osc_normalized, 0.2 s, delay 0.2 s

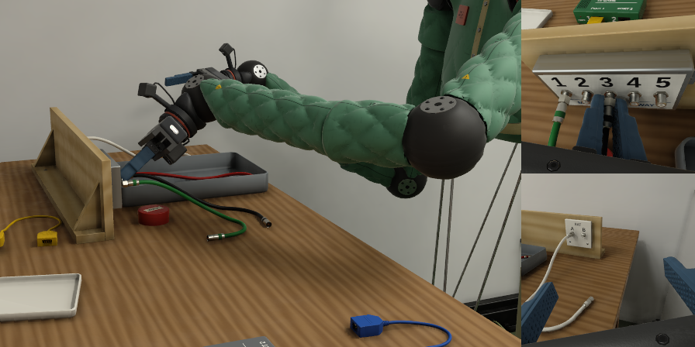R 724 -348 136, 91 41 -7, 41 -87 26, 110. L 903 219 81, 75 35 -57, 15 -92 -36, 11. Camera 978 1631 452, -21 -94 -25, -98 22 0

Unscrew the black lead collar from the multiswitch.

[0.001, 0.001, 0.000, 0.000, 0.000, 0.000, -1.00, -0.008, -0.003, -0.001, -0.642, -0.109, 0.006, 0.99]
